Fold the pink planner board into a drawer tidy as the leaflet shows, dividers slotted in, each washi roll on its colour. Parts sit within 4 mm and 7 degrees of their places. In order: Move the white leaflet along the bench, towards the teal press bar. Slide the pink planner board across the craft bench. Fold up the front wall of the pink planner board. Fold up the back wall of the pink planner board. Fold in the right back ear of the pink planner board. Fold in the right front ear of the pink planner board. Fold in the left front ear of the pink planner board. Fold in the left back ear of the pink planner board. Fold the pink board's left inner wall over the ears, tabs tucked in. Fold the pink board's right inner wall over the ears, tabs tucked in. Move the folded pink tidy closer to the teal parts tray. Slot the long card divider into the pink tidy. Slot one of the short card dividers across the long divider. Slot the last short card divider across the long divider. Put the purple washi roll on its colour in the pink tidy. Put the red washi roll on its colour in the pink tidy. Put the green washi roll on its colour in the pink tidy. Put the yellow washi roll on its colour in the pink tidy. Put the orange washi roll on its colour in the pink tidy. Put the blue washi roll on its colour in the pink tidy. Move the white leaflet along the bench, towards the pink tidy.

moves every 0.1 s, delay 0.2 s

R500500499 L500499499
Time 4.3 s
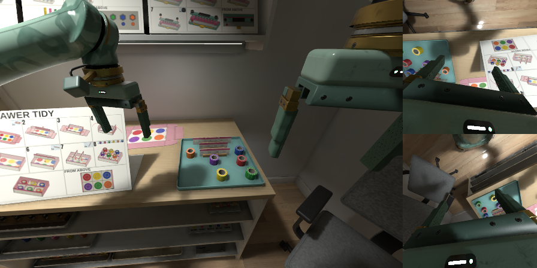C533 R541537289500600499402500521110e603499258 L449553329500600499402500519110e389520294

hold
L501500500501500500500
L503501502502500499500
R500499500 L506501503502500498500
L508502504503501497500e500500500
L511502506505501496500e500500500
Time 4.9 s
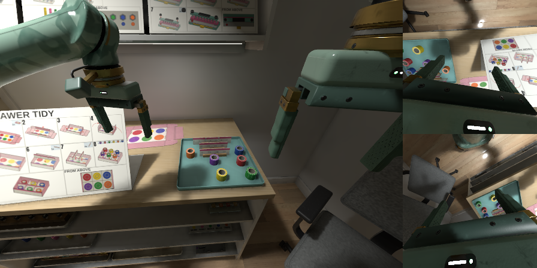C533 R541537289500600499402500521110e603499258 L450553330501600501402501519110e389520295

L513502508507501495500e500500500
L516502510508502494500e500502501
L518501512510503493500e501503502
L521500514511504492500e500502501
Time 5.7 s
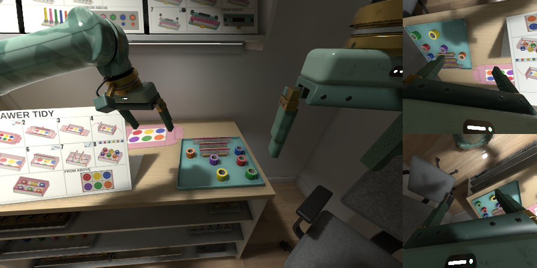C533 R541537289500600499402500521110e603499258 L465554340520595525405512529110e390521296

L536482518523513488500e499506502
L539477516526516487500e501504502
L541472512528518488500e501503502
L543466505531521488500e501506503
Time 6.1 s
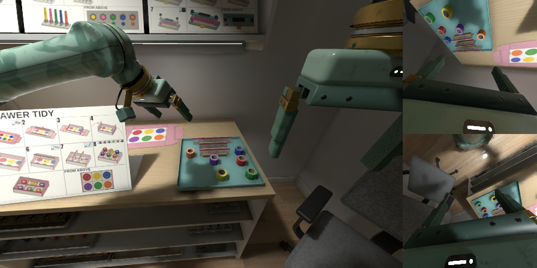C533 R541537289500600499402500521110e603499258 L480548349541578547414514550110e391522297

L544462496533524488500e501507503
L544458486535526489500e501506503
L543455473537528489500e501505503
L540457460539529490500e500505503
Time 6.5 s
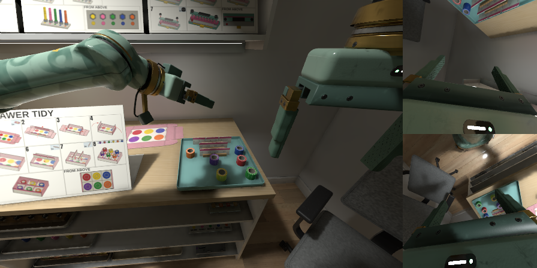C533 R541537289500600499402500521110e603499258 L499534350569544557437497578110e392523298

Re500500500 L536460448541531490500e501506503
Re500500500 L530464436542532491500e501506503
Re500500500 L521469427543533491500e502505503
L512476421545533491500
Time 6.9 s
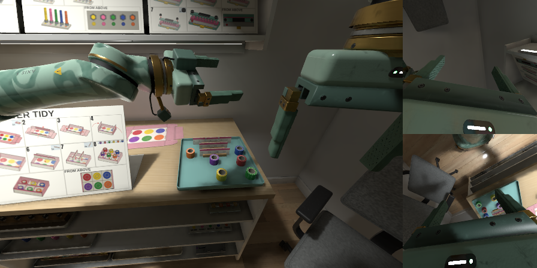C533 R541537289500600499402500521110e603499258 L515517332594505534471454584110e393525300

L504485420546532492500
L497495421547532493500e505496503
L490505427548532495500e506494503
L485516438548530497500e507491502
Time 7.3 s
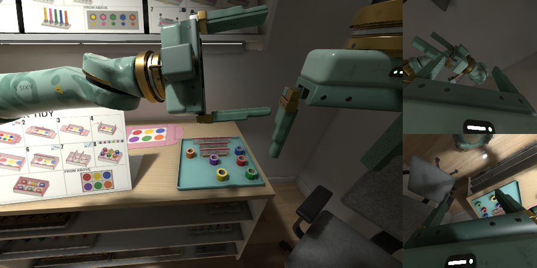C533 R541537289500600499402500521110e603499258 L520508298598487483496410544110e394525300

L481524450548529498500e509487501
L479531463546527501500e509487501
L478536478544525504500
L476537490542523506500
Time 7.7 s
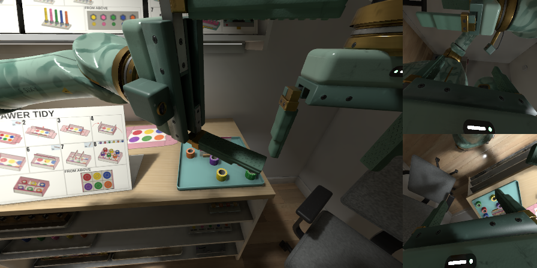C533 R541537289500600499402500521110e603499258 L513516274580512441496403475110e397522301

L475536501539521508500
L474533511537519511500e509485498
L475528518533517513500e510485498
L476521523530514513500e509485497
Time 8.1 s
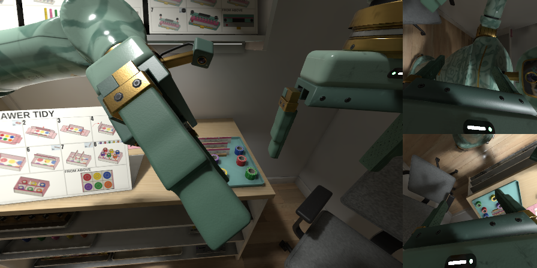C533 R541537289500600499402500521110e603500258 L502532271556556439487433427110e400515300

L476516525528511514500e508485496
L476510525525509514500e506487496
L478505526522507514500e507487496
L480501525519505513500e507488496
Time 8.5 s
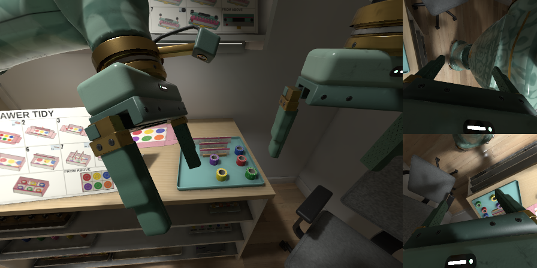C533 R541537289500600499402500521110e603499258 L493540280535584458481462409110e403510299

L482498522516503512500e507489496
L484496519514502511500e505490496
L487495516512501509500e505492497
L489494512510500508500e504493497
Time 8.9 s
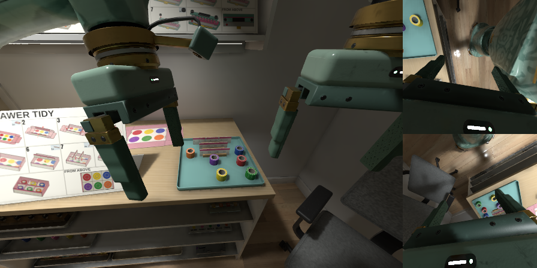C533 R541537289500600499402500521110e603499258 L484541290515597481478485404110e405505297

L490494510508500506500e503494497
L493495508506500505500e502495498
L495496505504499504500e502497499
L497497502503499502500
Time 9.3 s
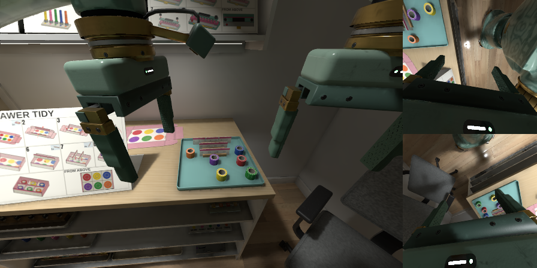C533 R541537289500600499402500521110e603500258 L478539297503600497479497402110e406503296

L499498501502500501500
L499499500
hold
hold
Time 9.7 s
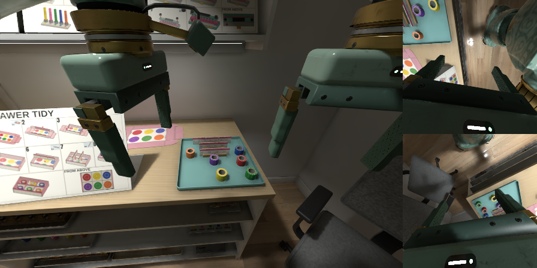C533 R541537289500600499402500521110e603499258 L477538298500600500479500402110e407501295

R503501499
R517511494
R532521488
R540525486
R540525486
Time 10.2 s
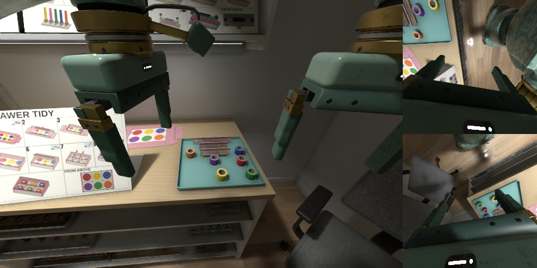C533 R544539288500600499402500521110e606501256 L477538298500600500479500402110e407501296

R539525486
R539526486
R541526486
R538524487
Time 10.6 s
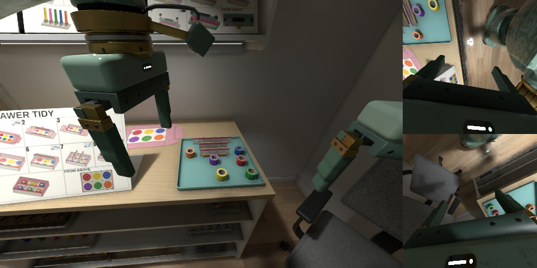C533 R561551282499600499402500521110e620511245 L477538298500600500479500402110e407501296

R523514491
R507504497
hold
hold
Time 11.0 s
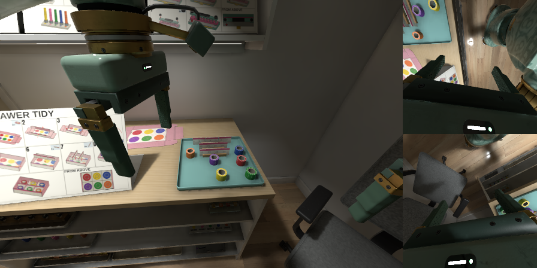C533 R575560277499600499402499520110e629522233 L477538298500600500479500402110e407501296

hold
B501504501
B504511504
B507520507
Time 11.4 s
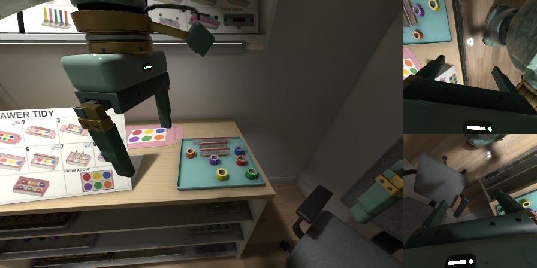C533 R575560277500600499402500520110e629521233 L477538298500600500479500402110e407501296

B509528510
B511535512
B513542514
B515548516
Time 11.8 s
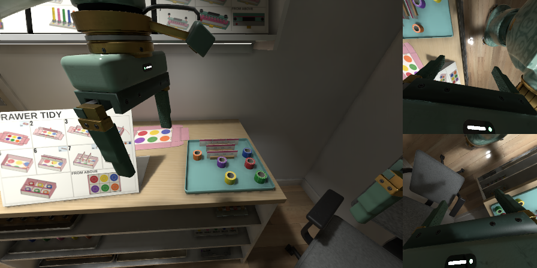C533 R575560277500600499402500520110e627521234 L477538298500600500479500402110e405501296

B517554519
B519559520
B520563521
B520565522
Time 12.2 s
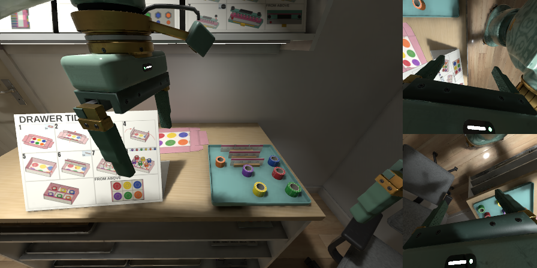C533 R575560277500600499402500520110e629521233 L477538298500600500479500402110e407501296

B521566523
B521567523
B521567523
B520566523
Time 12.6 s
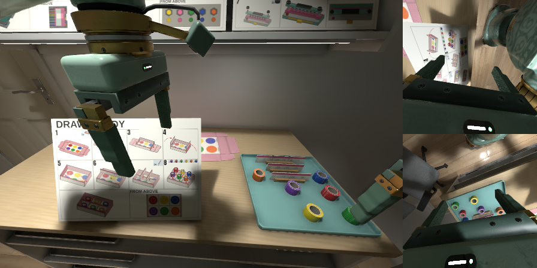C533 R575560277500600499402500520110e625521236 L477538298500600500479500402110e403501297

B520563522
B519559520
B517553518
B515549516
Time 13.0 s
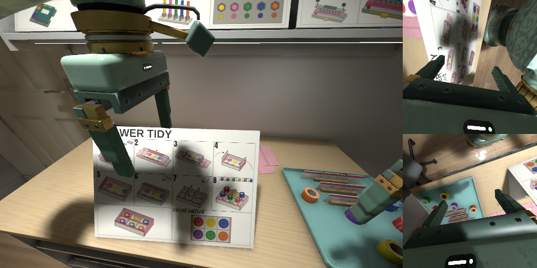C533 R575560277500600499402500520110e629521233 L477538298500600500479500402110e407501296

B513542514
B511535512
B509528510
B507520507
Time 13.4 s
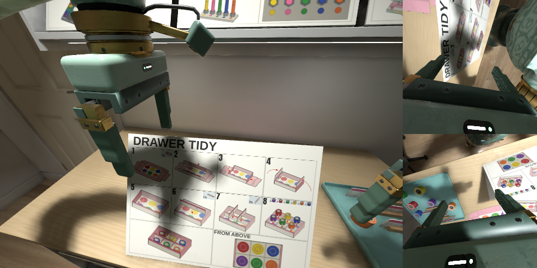C533 R575560277500600499402500520110e630521233 L477538298500600500479500402110e408501295

B504511504
hold
hold
hold
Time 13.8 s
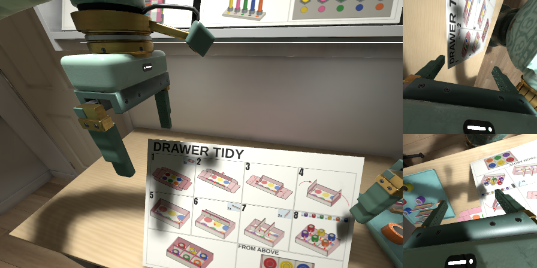C533 R575560277500600499402500521110e629521232 L477538298500600500479500402110e408501295

hold
L517490504500499500483
L536480507500498500466
L545481507500497500500
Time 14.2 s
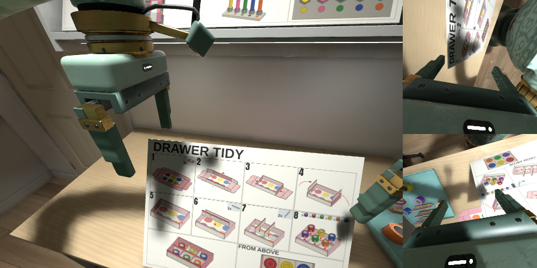C533 R575560277500600499402500520110e629521233 L477538298500600500479500402110e407501296

L547486507500497500484
L546493505
L547498503501498499500
L545504503501497499500
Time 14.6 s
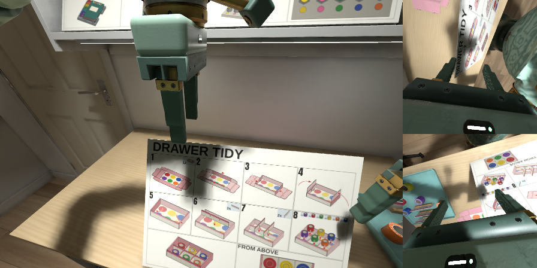C533 R575560277500600499402500520110e629521233 L495531301499600500483499401060e425495297

L540510505500498499500
L531516507500498499500
L521520508
L512521508
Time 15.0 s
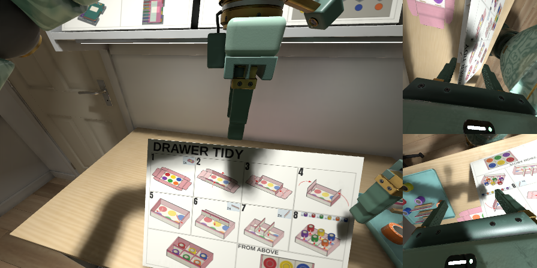C533 R575560277500600499402500520110e629521233 L514532303499600500486500401060e443495298

L506518507
L502511504
hold
hold
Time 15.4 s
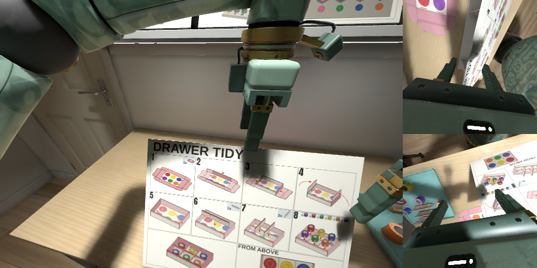C533 R575560277500600499402500520110e629521233 L520541307500600500487500401060e449499301

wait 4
L499499499
hold
hold
hold
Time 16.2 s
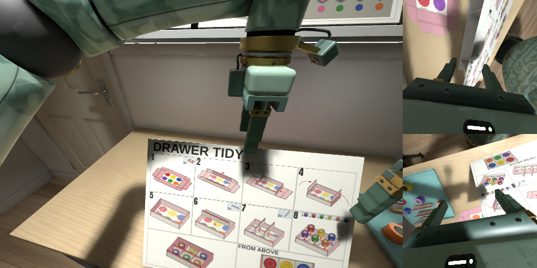C533 R575560277500600499402500520110e629521233 L520542307500600500487500401060e449500302

R512499500500506500500 L500507499497500501500
R524499500500511500500 L500515499493500501500
R529500501500514500500 L500515498489500501500
R528500501500514500500 L500510498486500502500
R528499501501514499500 L499507497485500502500
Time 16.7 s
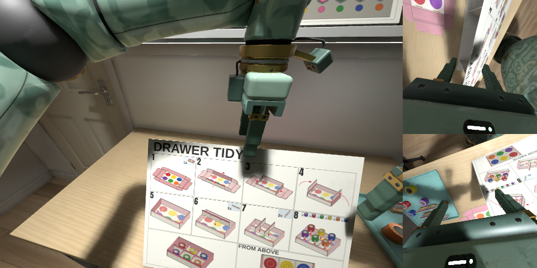C533 R580560277499600499404500529110e630523229 L520545307499600495487495401060e449502303

R529499501501513499500 L499507496485500502500
R528499501500513499500 L499507496485500502500
R528500501500514499500 L499507496485500502500
R529500501500514499500 L499506497485500502500
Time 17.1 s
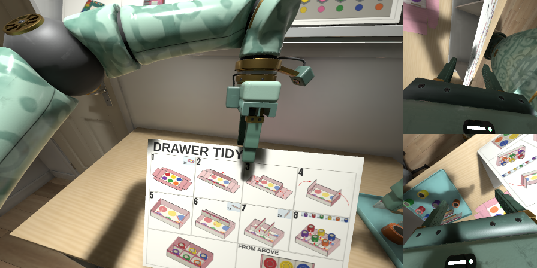C533 R592560278499600500412500548110e632528223 L520549306497596474488473404060e451508306

R527499500500512500500 L500506497486500502500
R516499500501508500500 L500503498491500501500
hold
R500499499500500499500
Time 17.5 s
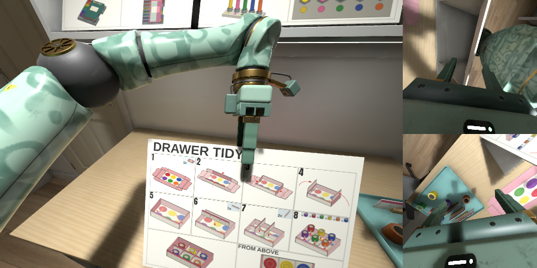C533 R605560279499600500423500564110e634531218 L520552305494588453489452413060e454513309

L499500499500500500460
L500500499500500500460
L500500500500500500460
L500499499501500500480
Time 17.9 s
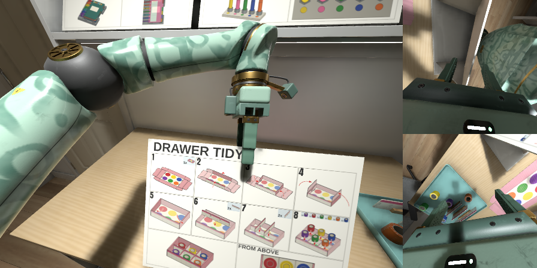C533 R606560279500600500425500566110e634531217 L520552304494586450489450414042e455514309

hold
L499500500500500500500
L499500500
hold
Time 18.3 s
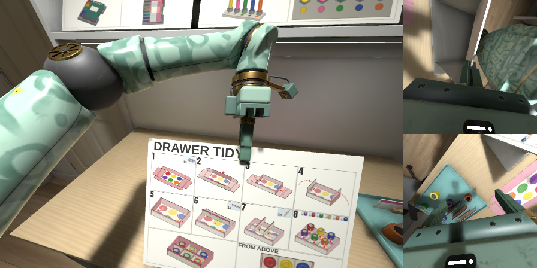C533 R606560279500600500425500566110e634531217 L520552304494587450489450414002e455514309

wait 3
R499499500
hold
hold
R499499499
hold
L499496499
L495480501
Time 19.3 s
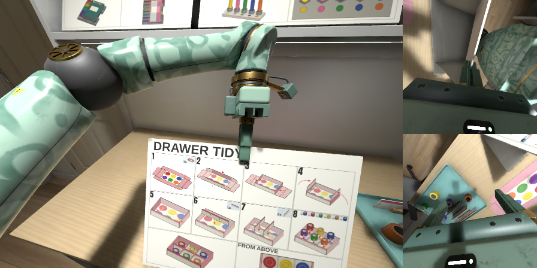C533 R606560279500600500425500566110e634531218 L520552304494586450489450414002e455514309

L487465502
L473471505
R499500500500501500489 L460484510
R497503506500507500500 L453494513
